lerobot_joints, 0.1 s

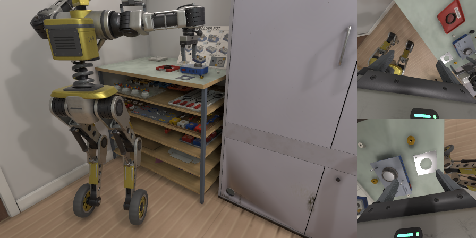R joints 64 99 -62 115 -86 90 -47, 309 -457 962, 0 -1 -100, -90 44 -1, 97. L joints 125 -13 -83 68 -58 100 -83, 320 -141 1166, 0 0 -100, 20 -98 0, 110. Torso joints 394. Base. Camera -974 -631 1156, 90 17 -41, 18 -98 -3
{"right_j1.pos": 63.7, "right_j2.pos": 99.2, "right_j3.pos": -62.3, "right_j4.pos": 114.9, "right_j5.pos": -86.1, "right_j6.pos": 90.0, "right_j7.pos": -47.5, "right_grip.pos": 88, "left_j1.pos": 124.5, "left_j2.pos": -12.6, "left_j3.pos": -83.2, "left_j4.pos": 68.4, "left_j5.pos": -57.7, "left_j6.pos": 100.3, "left_j7.pos": -82.6, "left_grip.pos": 100, "t1.pos": 394.1, "forward.pos": 0.0, "left.pos": 0.0, "turn_left.pos": 0.0}

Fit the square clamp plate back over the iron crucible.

{"right_j1.pos": 60.9, "right_j2.pos": 103.8, "right_j3.pos": -69.7, "right_j4.pos": 122.1, "right_j5.pos": -88.6, "right_j6.pos": 79.8, "right_j7.pos": -44.6, "right_grip.pos": 88, "left_j1.pos": 124.6, "left_j2.pos": -12.6, "left_j3.pos": -83.2, "left_j4.pos": 68.2, "left_j5.pos": -57.7, "left_j6.pos": 100.4, "left_j7.pos": -82.7, "left_grip.pos": 100, "t1.pos": 393.6, "forward.pos": 0.1, "left.pos": 0.1, "turn_left.pos": 0.0}
